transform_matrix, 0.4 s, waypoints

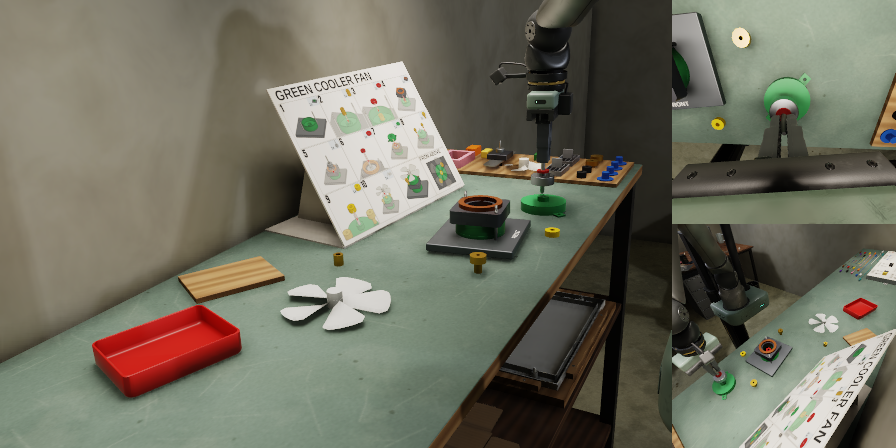R 415 -345 106, 0 1 -100, 12 -99 -1, 7. Base. Camera 79 846 404, 53 -78 -33, -84 -54 -7
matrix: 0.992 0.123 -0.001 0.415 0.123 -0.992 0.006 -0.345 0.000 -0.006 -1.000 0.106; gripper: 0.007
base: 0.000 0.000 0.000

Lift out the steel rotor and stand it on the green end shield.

matrix: 0.992 0.124 0.000 0.414 0.124 -0.992 0.003 -0.350 0.000 -0.003 -1.000 0.103; gripper: 0.000
base: 0.000 -0.001 0.000
